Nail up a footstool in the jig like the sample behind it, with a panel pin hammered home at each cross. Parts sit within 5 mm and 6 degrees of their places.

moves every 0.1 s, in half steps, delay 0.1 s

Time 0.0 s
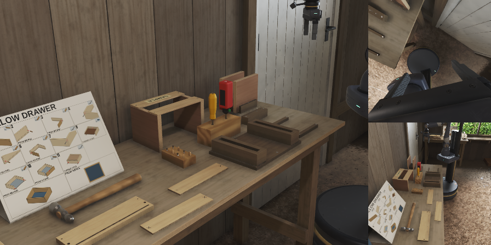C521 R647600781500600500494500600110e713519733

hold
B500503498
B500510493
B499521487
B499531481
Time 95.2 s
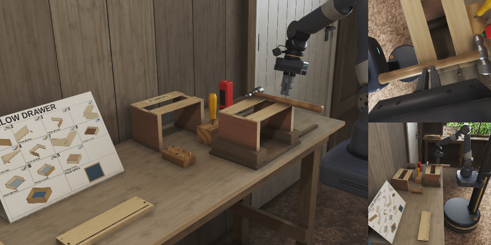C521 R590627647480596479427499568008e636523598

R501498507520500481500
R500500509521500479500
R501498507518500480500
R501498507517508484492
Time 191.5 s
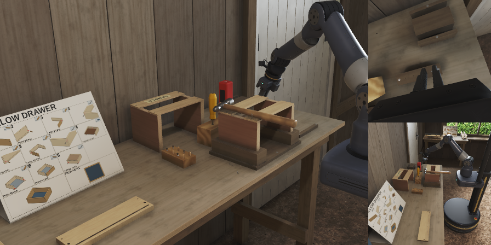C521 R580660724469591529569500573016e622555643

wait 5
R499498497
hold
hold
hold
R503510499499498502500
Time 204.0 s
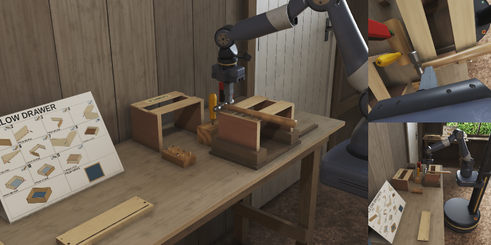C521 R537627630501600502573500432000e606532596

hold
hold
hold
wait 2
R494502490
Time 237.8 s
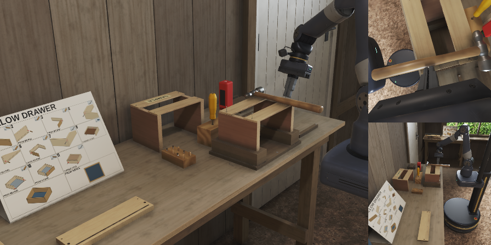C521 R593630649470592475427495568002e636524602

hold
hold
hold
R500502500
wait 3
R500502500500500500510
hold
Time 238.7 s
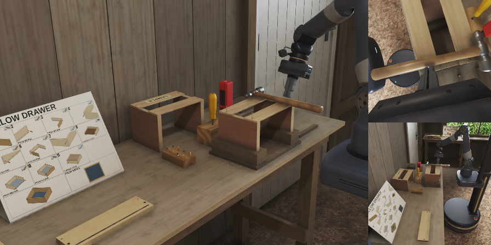C521 R593630649470592475427495568002e636524603

hold
hold
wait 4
R503494499
R503490499
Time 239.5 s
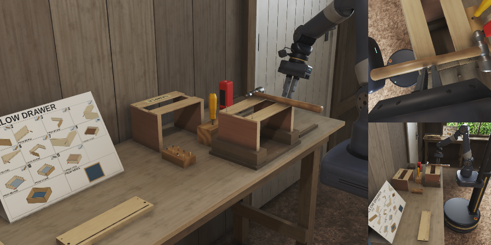C521 R593631649470592475427495568012e636524603

R502486501
R500486500501500498488
R497490496510500489500
R494494493519500478500
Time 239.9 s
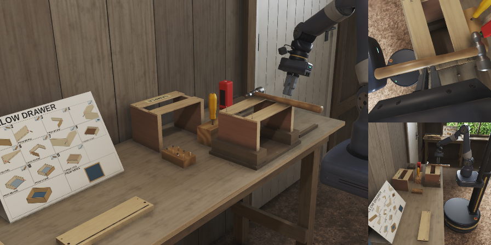C521 R593628649472593476427496568004e637523601

R494496490522502473500
R493496492522502473500
R493496492522500473500
R494494493521500475500
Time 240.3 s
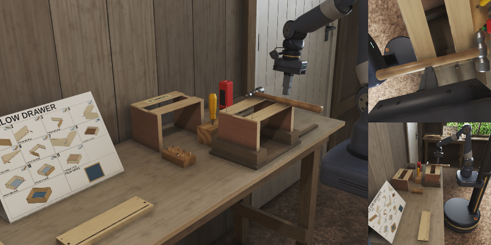C521 R591627647491599492427499568000e636522594

R497496496513500486500
hold
hold
R500500500500500500500
hold
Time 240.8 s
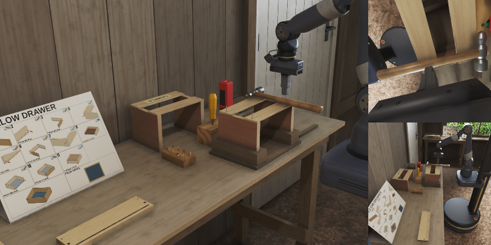C521 R590627647500600500427500568000e635521591

hold
hold
R510500507
R516504512
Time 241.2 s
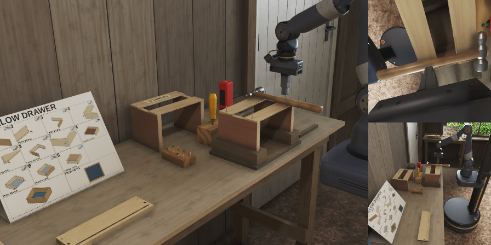C521 R591627647500600500427500568000e635521592

R513506510
R503506504
hold
hold
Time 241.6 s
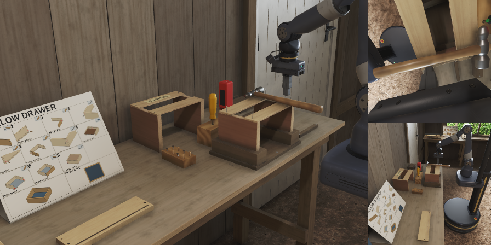C521 R592628649500600500427500568000e635522592

hold
R503502499
R503504499
R503504499
R500504500
hold
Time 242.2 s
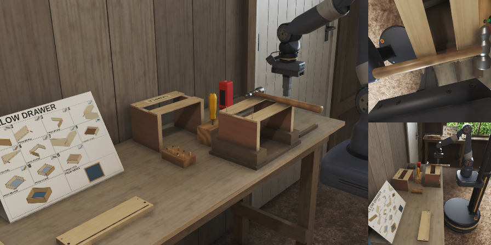C521 R592629648500600500427500568000e634522593

hold
R503502499
hold
hold
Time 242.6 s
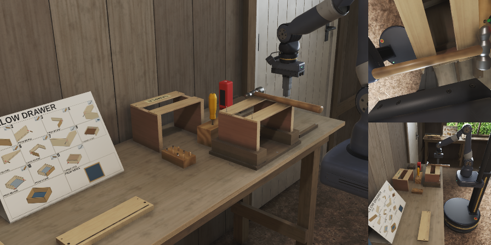C521 R592629648500600500427500568000e634522593

hold
R502502501
R503502504
R503504504
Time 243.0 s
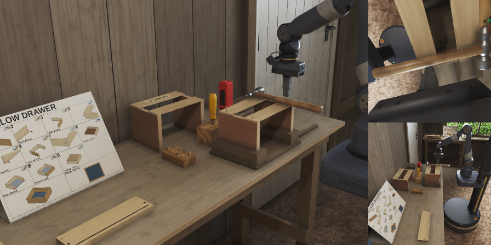C521 R592629648500600500427500568000e634522593

R503504504
R504504502
R504504502
hold
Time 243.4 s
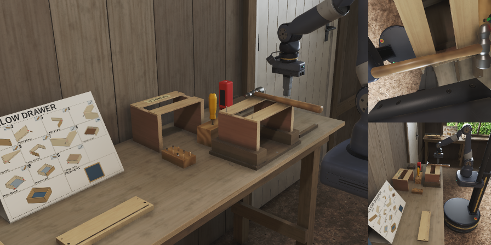C521 R593629649500600500427500568000e634522593

hold
hold
R502506501
R502508501
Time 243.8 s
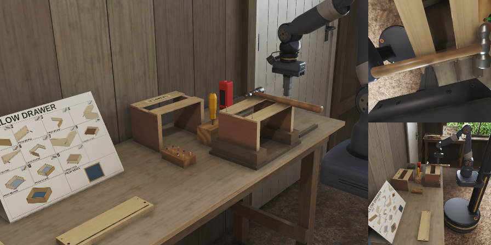C521 R593629649500600500427500568000e634522593

R501510498
R501512498
hold
hold
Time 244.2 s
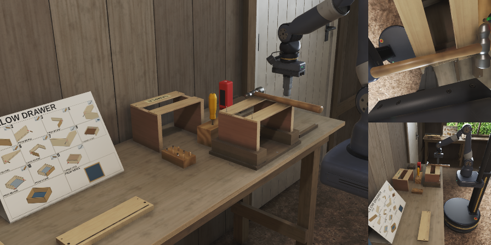C521 R593629649500600500427500568000e634522593

R501514498
R502516496
hold
hold
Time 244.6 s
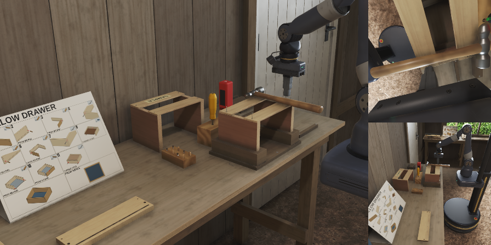C521 R593629649499600500427499568000e634522593

hold
R504546497
R505570494
R509570491
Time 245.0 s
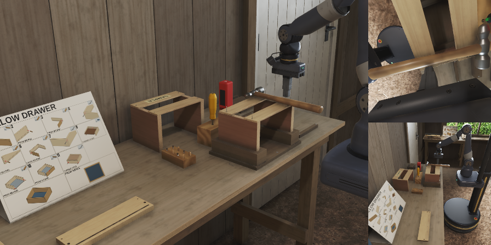C521 R592631649499600501427498568000e634522594

R498502504500500500510
R498502504500500500505
hold
hold
